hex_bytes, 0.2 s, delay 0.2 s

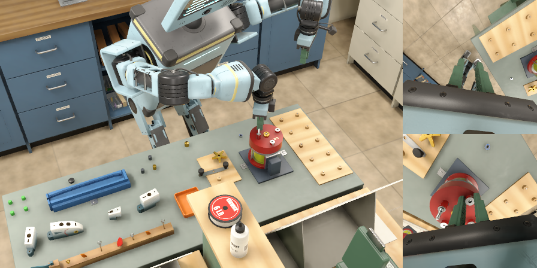R 182 1287 1320, 1 100 -1, 21 0 98, 17. L 363 1203 1588, 0 100 0, -40 0 -92, 23. Base. Camera 1424, -1 71 70, 100 2 0

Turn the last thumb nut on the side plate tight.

8007F580080B802D9AFFF800800800800800800CAD800800800
